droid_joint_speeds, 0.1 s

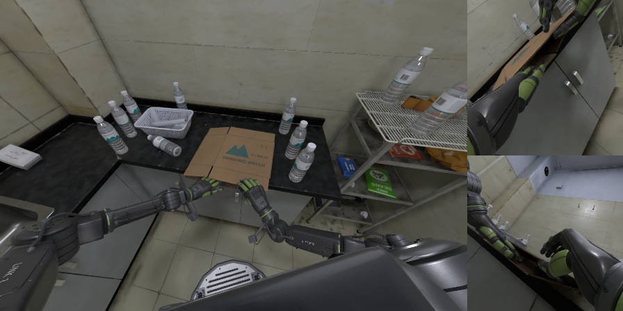R joints 4 40 -59 92 -116 -52 147, 428 -130 829, 86 34 -39, 37 13 92, 12, tips 15 36 123, 21 63 125, 4 63 124, -13 63 121, -29 66 110. L joints 53 29 -100 79 22 -5 40, 472 7 734, 16 -26 -95, -51 80 -30, 31, tips 56 -104 75, 27 -144 96, 4 -155 99, -18 -146 96, -40 -124 84. Torso joints 466. Base. Head -13 49. Camera 97 -19 1432, 64 -15 -75, -23 -97 0

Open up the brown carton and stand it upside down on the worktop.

[0.00, 0.00, 0.00, 0.00, 0.00, 0.00, 0.00, 0.67, 0.000, 0.000, 0.000, 0.000, 0.000, 0.000, 0.001, 0.018, 0.003, -0.002, 0.028, 0.003, 0.010, 0.019, -0.007, 0.00, 0.00, 0.00, 0.00, 0.00, 0.00, 0.00, 0.83, 0.000, 0.000, 0.000, 0.000, 0.000, 0.000, 0.000, 0.000, 0.000, 0.000, 0.000, 0.000, 0.000, 0.000, 0.000, 0.000, 0.000, 0.000, 0.00, 0.00, 0.00]
